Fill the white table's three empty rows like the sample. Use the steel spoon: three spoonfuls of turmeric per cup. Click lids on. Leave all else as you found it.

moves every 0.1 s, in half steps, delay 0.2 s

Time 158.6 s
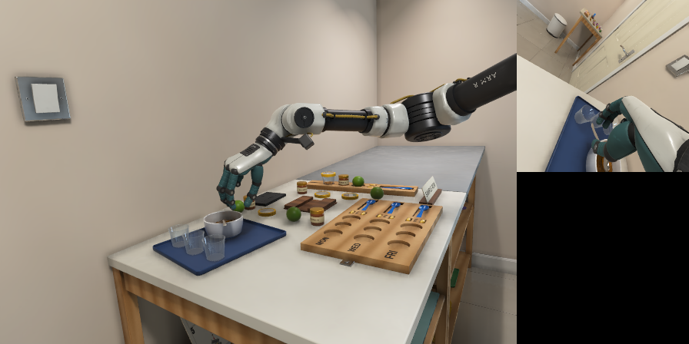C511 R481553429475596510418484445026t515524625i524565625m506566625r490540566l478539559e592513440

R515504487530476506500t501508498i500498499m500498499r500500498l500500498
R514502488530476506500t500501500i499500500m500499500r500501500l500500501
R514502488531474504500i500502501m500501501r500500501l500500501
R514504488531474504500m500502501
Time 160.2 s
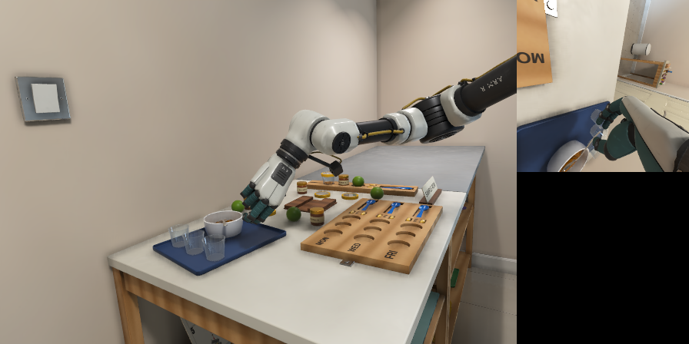C511 R488558425437561549475543413021t515528624i524564625m506565625r490540566l479539560e599514441

R503504500528472502500
R503504500527472503500
R503506503527472503500
R503506503527472503500
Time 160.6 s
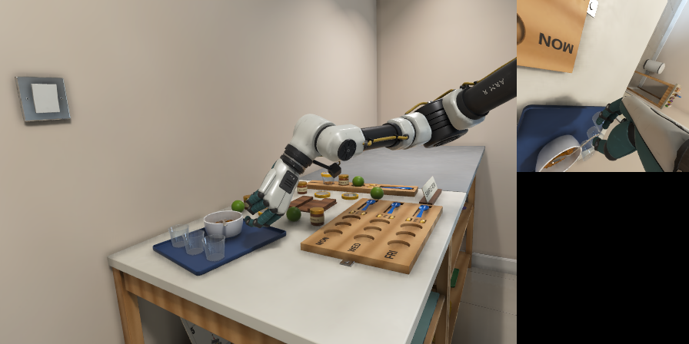C511 R489559425427550547489560420021t515528624i524564625m506565625r490540566l479539560e601517440

R500504503527472503500
R500504503527470503500
R499504504527470503500
R499504507527472503500
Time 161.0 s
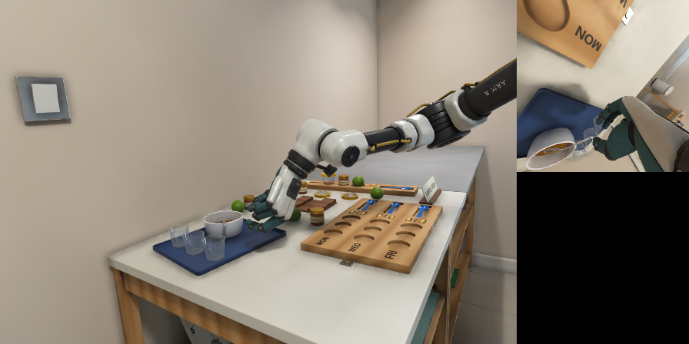C511 R488560425417540539503574432021t515528624i524564625m506565625r490540566l479539560e602518441

R496504507527472503500
R495504509527470503500
R492504509526470505500
R489504512526470505500
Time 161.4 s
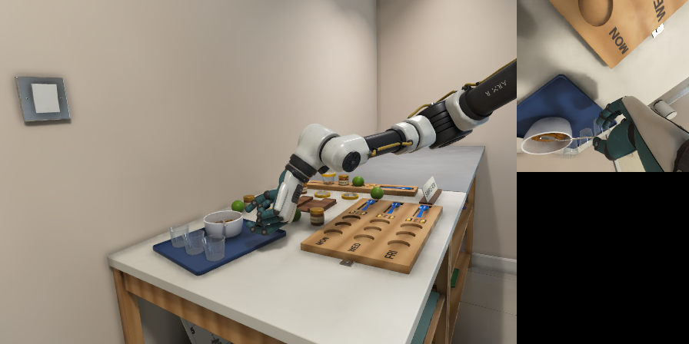C511 R488561426409531528514585449021t515528624i524564625m506565625r490540566l479539560e603518441

R484508515524472503500
R472510512520478502500
R469512507513484501500
R479508499
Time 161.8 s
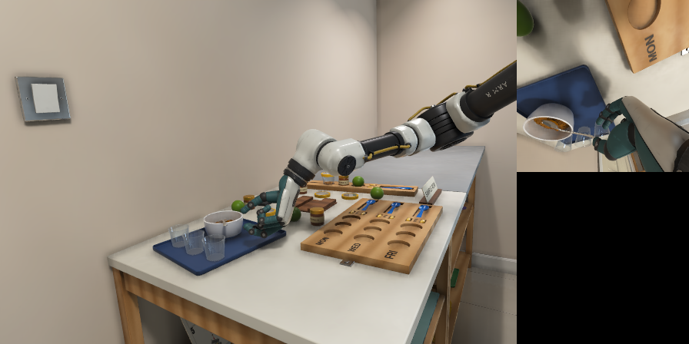C511 R485563429404525513520593469021t515528624i524564625m506565625r490540566l479539560e603520440

R493500499
hold
hold
hold
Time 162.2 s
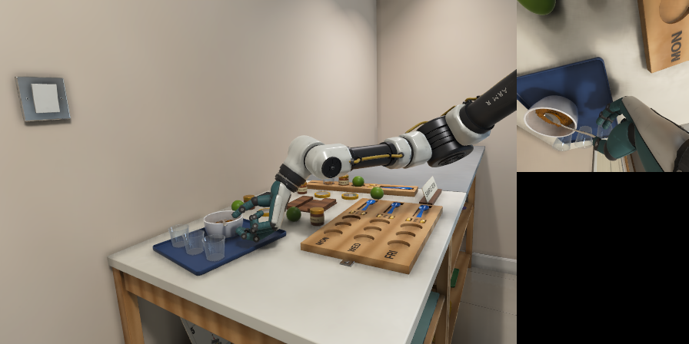C511 R480565429403524508522595476021t515528624i524564625m506565625r490540566l479539560e600527434

hold
hold
R500498500
hold
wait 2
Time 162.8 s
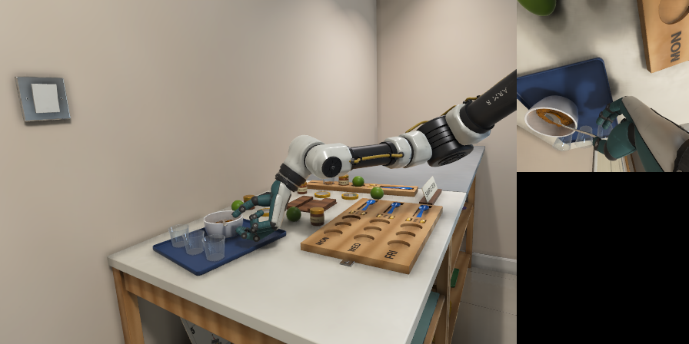C511 R480565430403524508522595476021t515528624i524564625m506565625r490540566l479539560e600527434

hold
R488496495500496500500
R477494495499494499500
R469496496
R472500498
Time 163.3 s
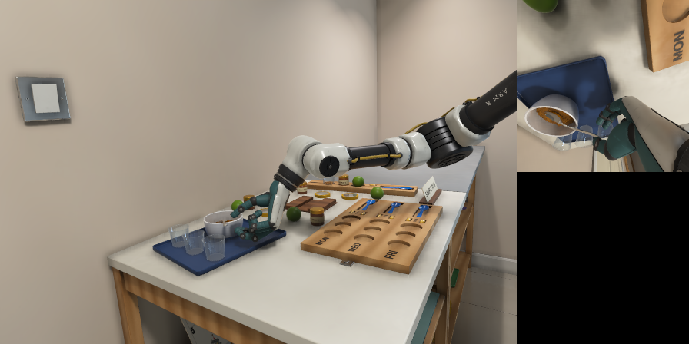C511 R478565429403524506522594476021t515528624i524564625m506565625r490540566l479539560e598529432

R483502498
hold
R500496500
Rt500505500i500496500m500495500
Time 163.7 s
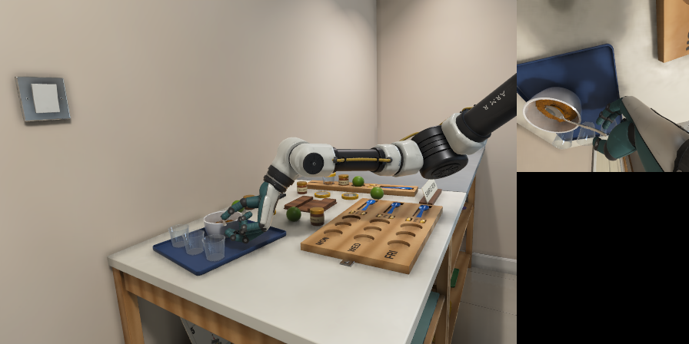C511 R474566429403525505523594476021t515528624i524564625m506565625r490540566l479539560e594532428

hold
Rt500505500i500495500m500495500
Rt500504500i500495500m500495500
R503496497t500504500i500495500m500495500
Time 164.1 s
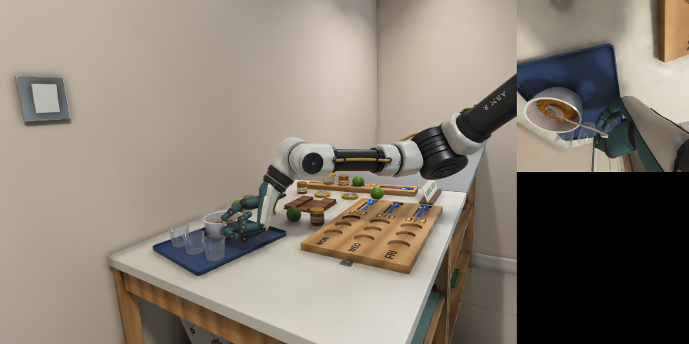C511 R474566430403525505523594476014t515532624i524561625m506561625r490540566l479539560e593532428

Rt500504500i500495500m500495500
Rt500504500i500495500m500494500
Rt500504500i500495500m500495500
R501494499t500504500i499496500
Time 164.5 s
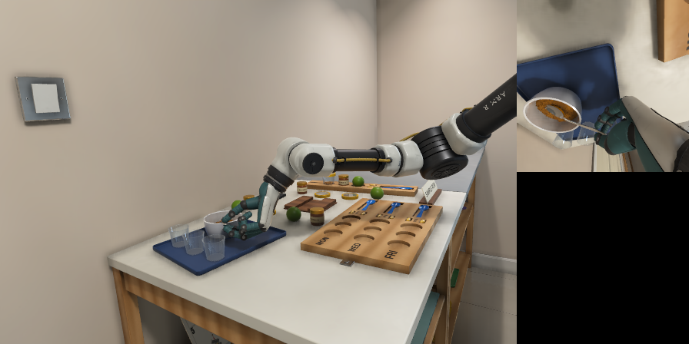C511 R474566429403525505523594476003t515537624i524555625m506555626r490540566l479539560e593532428

R501482499497500500500t500502499i499499499m500498499
R501470499492502503500t500506498i499498499m500497498r500500499l500500499
R501462501482504505500t501510496i499496498m499495497r500500497l500500497
R501460501475506507500t501511496i499495498l501500497
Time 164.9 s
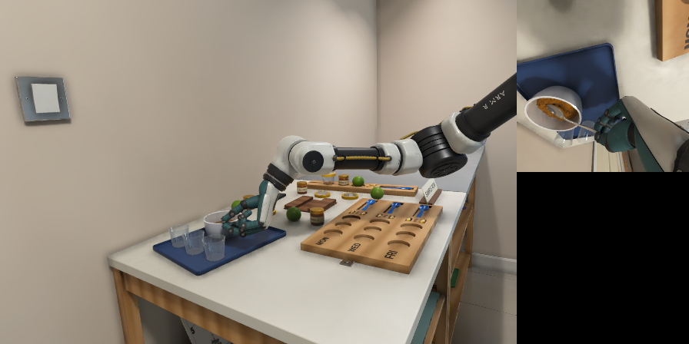C511 R474564429403525505523594474000t515538625i524553625m506552626r490540566l479539560e593532428

R500460503469508507500t501511496i499494498m499494497r500500497
R501462501468508508500r500500497l501501498
R501464501468508508500t500508497m500495498l500500498
R501468501472506507500t500506498i499496499m500497499r500500497l500500498
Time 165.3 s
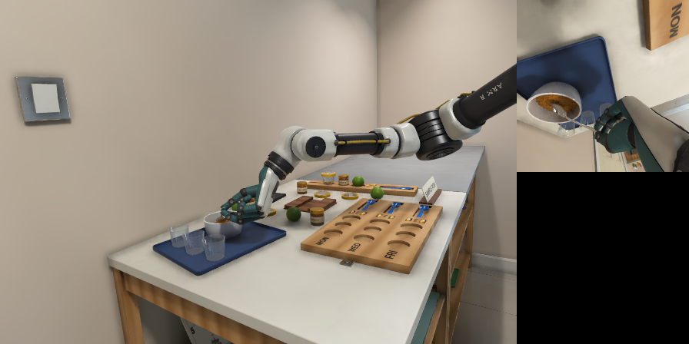C511 R473557430402521506517588456000t516540624i524552625m506551625r490540563l479539557e595523435

R500478500483504503500i499498499m500496498r500500497l500500498
R501488499l500501498
Rr500501498l500501498
R503496497500498500500
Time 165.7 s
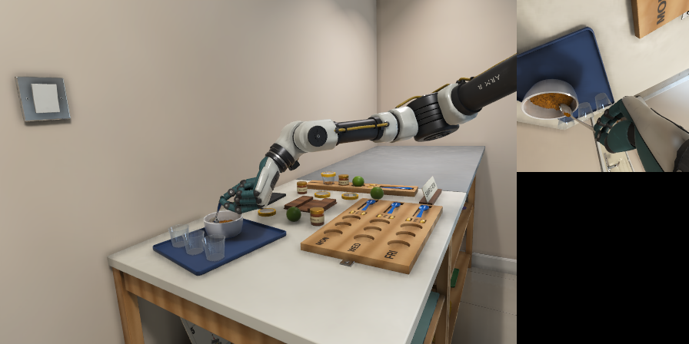C511 R473552431402518507511581442000t516541624i524550625m506551625r491540559l479540554e597513441

hold
R501496499t499506498r499501499l500501499
hold
hold
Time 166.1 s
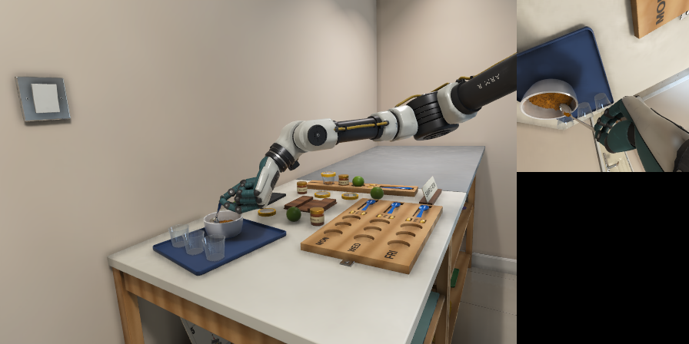C511 R473552431402518506512581442000t516541624i524551625m506551625r491541558l479541552e597513441

Rr500502499
R503498497503500500500
R503500494515496495500
R505502491528492488500
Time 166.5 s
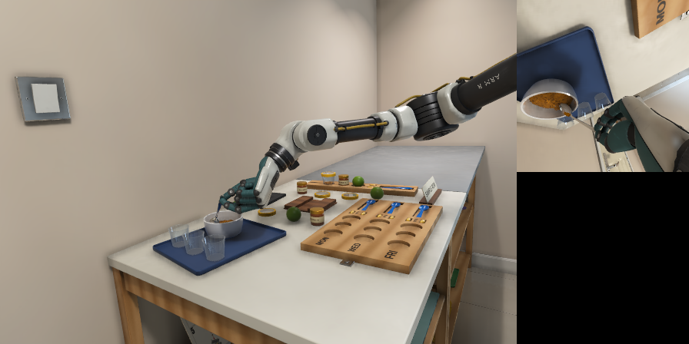C511 R473552431402518506512581442000t516541624i524551625m506551625r490542557l478542552e597513441

R505502488535490483500
R504504490538490483500
R502506489538492483500i499497499
R503510491538494483500t499508498m500495498
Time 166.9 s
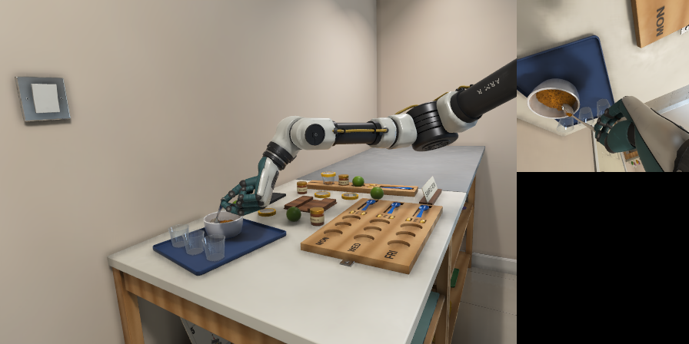C511 R474553429404526505522589460000t516541624i524551625m506551625r490543556l478542551e595518438

R500516494536500482500t499509497i499496498m500495497
R500524497536508482500
R498530496536512482500m499494497
R500532497533510485500i499496499l500500499
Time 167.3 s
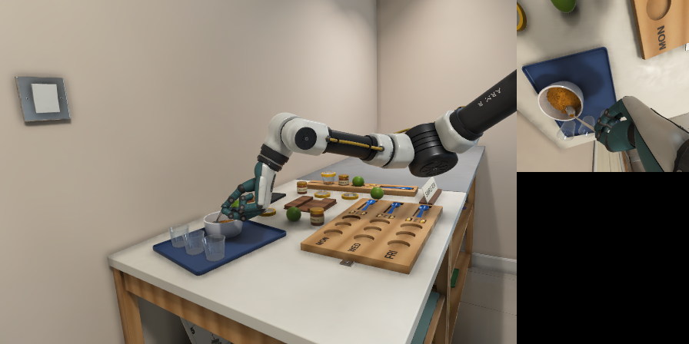C511 R474557429407536510535592484000t516542624i523550625m506551625r490543556l478542551e588530427

R500530497529506486500t498508497
R501524499522502491500t499506498i499497499m500496498
R501512499t500502499i500499499m500499499l500500501
R503504500506500500500t500499500i500502500m500501500
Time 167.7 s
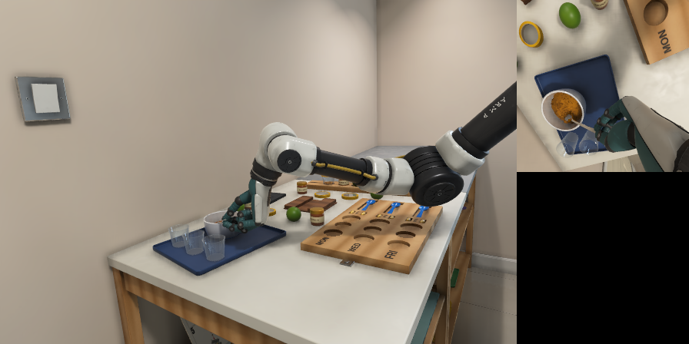C511 R474564429412543523544590502000t515542624i524550625m505551625r490543556l478542551e580541410

R503498500501500501500t500497500i500504500m500503500
Rt500495500i501506500m500506500
Rt500487500i500511500m500514499r500499502l500500501
Rt500489501i500510501m500511500r500497504l501498503
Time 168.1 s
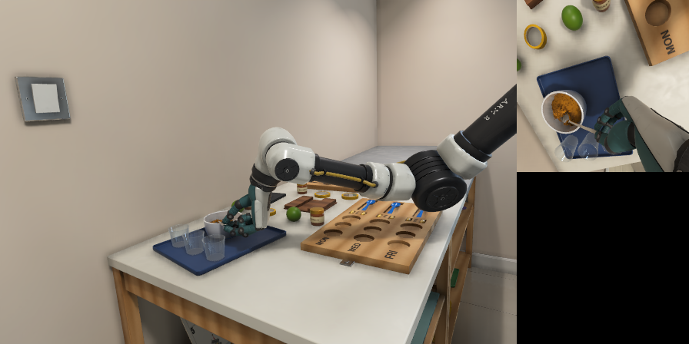C511 R474565429413542524545589505000t516539624i524553625m506553626r490543556l478542552e579543407

Rt499494501r500496505l501499503
Rm501501500r500499506l501498505
Ri500501500r500500504
R504494498i500501500r500501503l500499504
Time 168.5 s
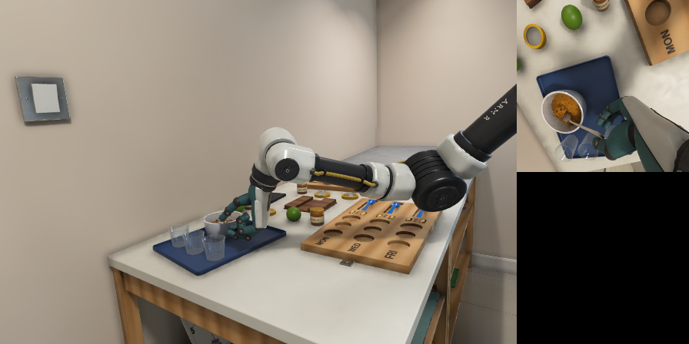C511 R474565429413542524545589505021t515529625i524563625m506565625r490540561l478540554e579543407

R517490497497500503500r500500502l500500502
R524488495493500507500r500500502l500500502
R523492496485498513500
R513498501479498519500
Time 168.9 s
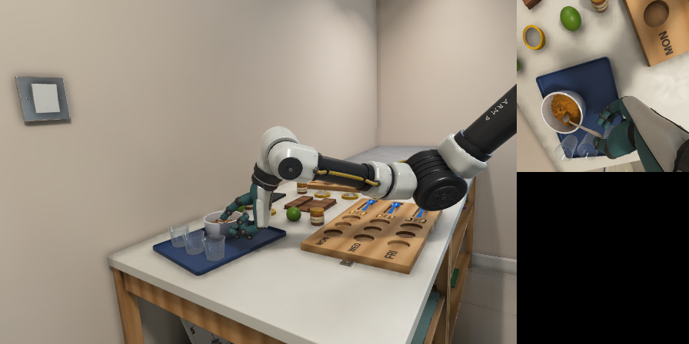C511 R476565428412542524544590504021t515529625i524564625m507565625r490540565l478539559e581543408

R509500503475496521500
R504502501474496522500
R506502500473496524500
R506502500474498522500
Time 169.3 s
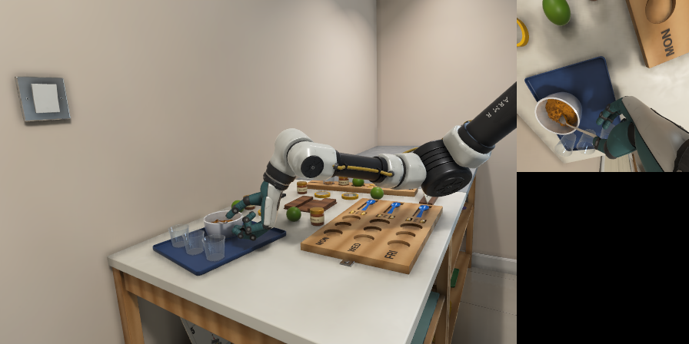C511 R478564429407533517532594491021t515529625i524564625m507565625r490540566l478539560e590539419

R507500501477496522500
R504500501479498519500
R504500501486498512500
hold
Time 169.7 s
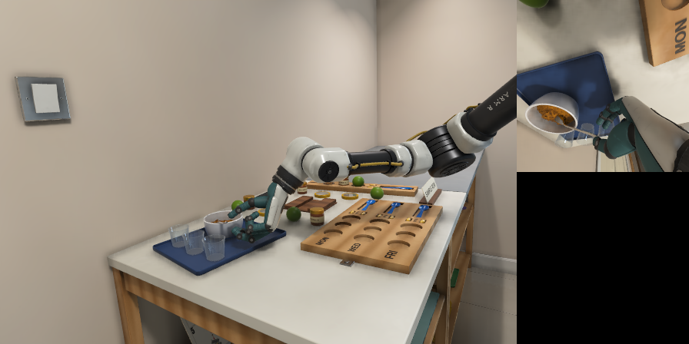C511 R478565429403520511517595475021t515529625i524564625m507565625r490540566l478539560e598532430

hold
hold
hold
R501496499500498500500
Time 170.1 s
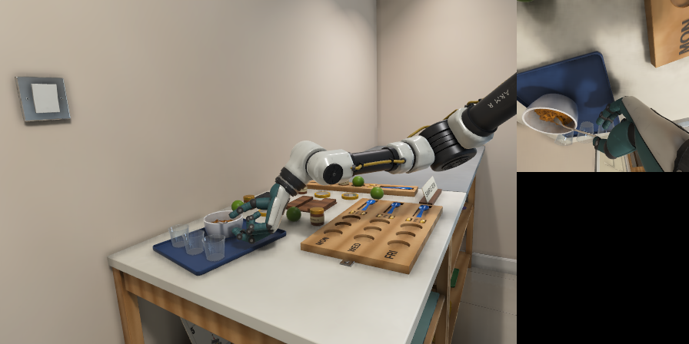C511 R478565429402517510514595471021t515529625i524564625m507565625r490540566l478539560e601529433

R494496503495486506500
R488496508488476510500
R476496508489478509500
R469498504493488505500
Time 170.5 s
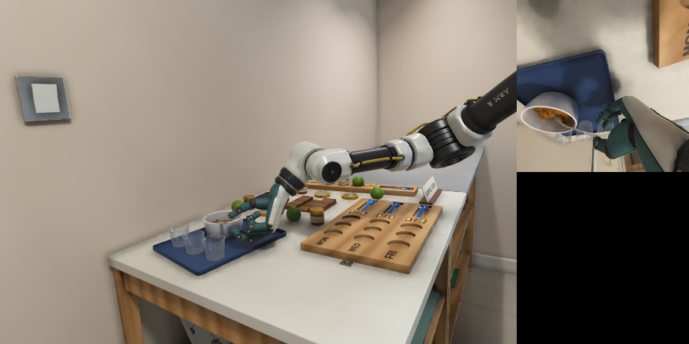C511 R477565429401515503513594470021t515529625i524564625m507565625r490540566l478539560e601528434

R476498497
R491498495499498501500
hold
Rt500507500i500495500m500496501
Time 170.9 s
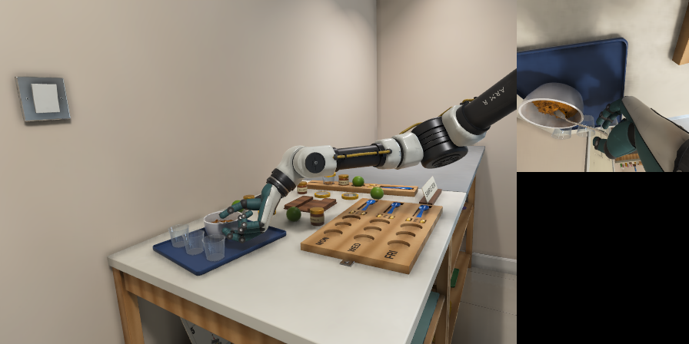C511 R472565430401512495513593466021t515529625i524564625m507565625r490540566l478539560e597527433

hold
Rt500507500i500494500m500495500
Rt500506500i500494500m500494500
Rt500506500i500494500m500494500
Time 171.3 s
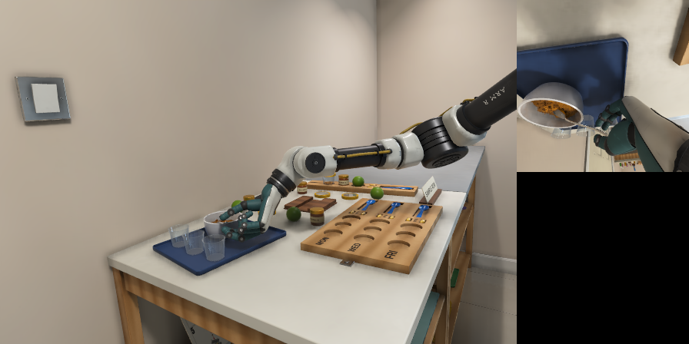C511 R473565430401511494512593466011t515535625i524560626m507561626r490540566l478539560e597527433

Rt500506500i500494500m500494500
R503494497i500494499m500494499
R503484497499502499500t501506498i499498499m499498499
R504472498496502499500t501511496i499497498m499497498r500500498l501500498
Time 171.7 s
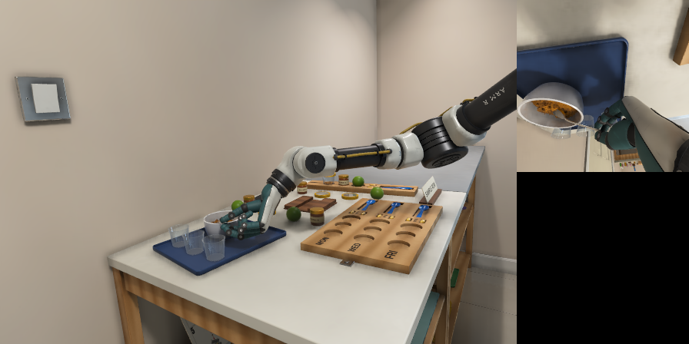C511 R473565430401511494512593466000t515540625i524554626m507555626r490540566l478539560e597527433

R508460500490504496500t502514494i498496498m499496497r500500497
R513454498483506495500t501512495i498494497l501501497
R515452498477508492500i498492497m500495497r500500497
R515458498477508492500r500500497l501500497
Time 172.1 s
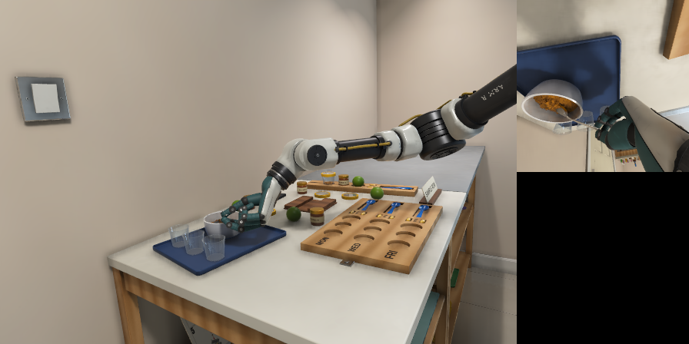C511 R473560430401513496513591461000t515542624i524555626m506554625r490540564l479539558e597523436

R510472498486506495500i499493498m500495498r500500497l500500498
hold
R501496496t501512496r500500497l500500498
hold
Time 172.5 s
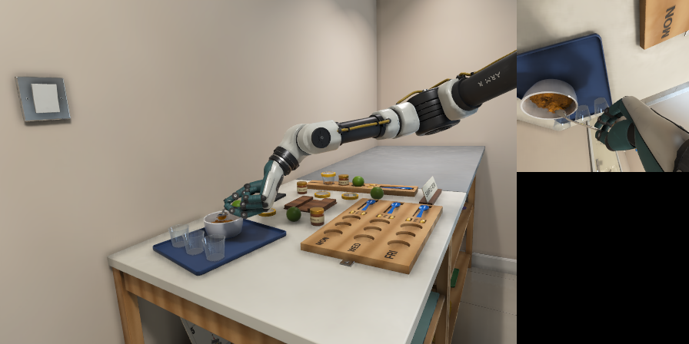C511 R476553430401517499515585449000t515542624i524554626m506554625r490540561l479540555e598510443

hold
Rr500501498l500501498
R501496499499502501500
R497492497490512499500
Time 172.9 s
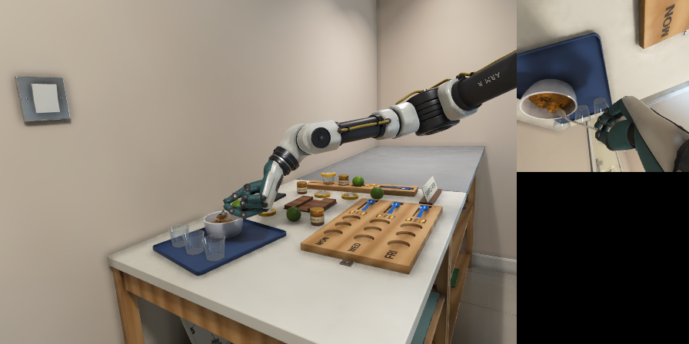C511 R476554430401517499515585449000t515542624i524554626m506554625r490540558l479540553e598510443

R491488495481522496500r499501499l500501499
R486484495476530494500
R486484495474530492500
R487484496474530495500r500502499
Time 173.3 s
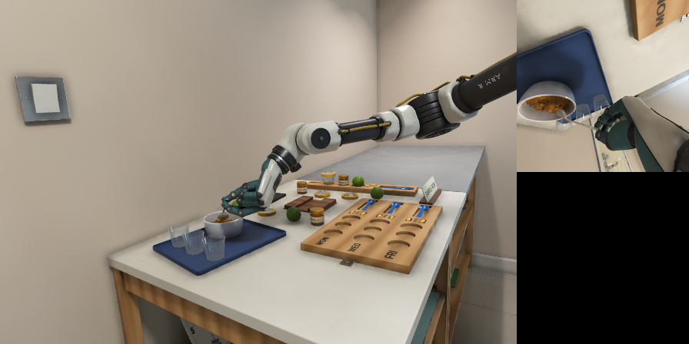C511 R474552430402518507510580440000t515542624i524554626m506554625r490541557l478541551e598512442

R487486496476530497500
R486490495477530495500
R487496493483526495500
R493514490498516496500
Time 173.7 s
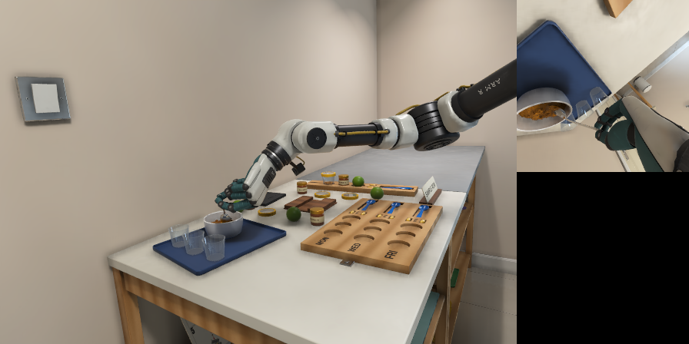C511 R471550430406525524499567426000t515542624i524554626m506554625r490543556l478541551e595518438

R498532490514508497500
R501540493527502498500
R503542500534500496500
R503536511537500496500
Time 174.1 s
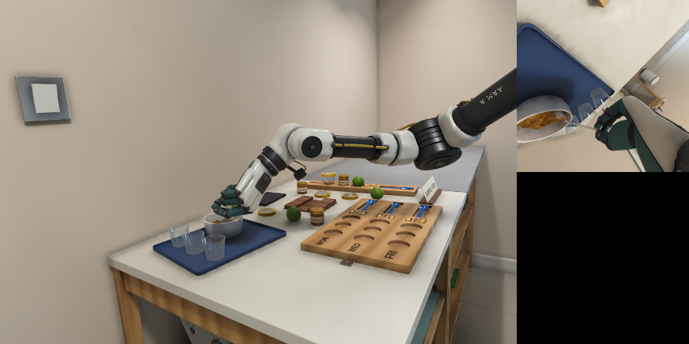C511 R470555429410528534493568427000t515542624i524554625m506554625r490543556l478541551e592528431

R503530517537500496500
R503520514537500496500
R503512508537500496500
R503496497537502496500
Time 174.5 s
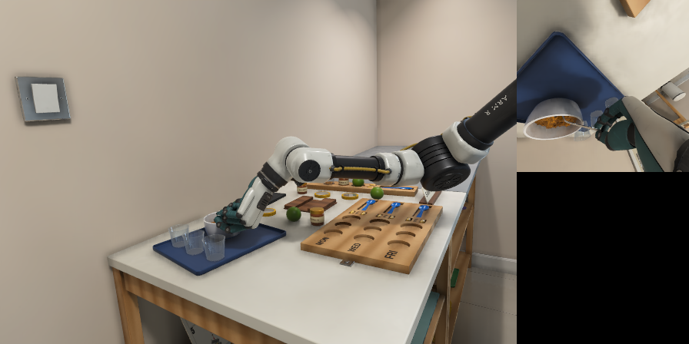C511 R470562432411521540496584447000t515542624i524553625m506554625r490543556l478541551e591537422

R501482487537502496500
R498476482537500496500
R499480483538500494500
R501486484539500496500
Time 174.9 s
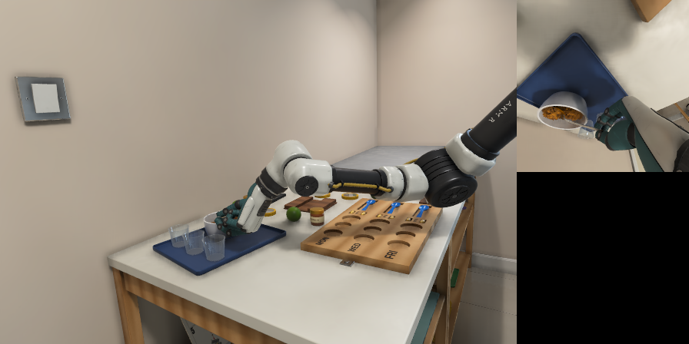C511 R470562431411513545499595470000t515542624i524554626m506554625r490543556l478541551e589543414

R502492489539500496500
R501496490538500497500
R501496493535502497500
R503496494
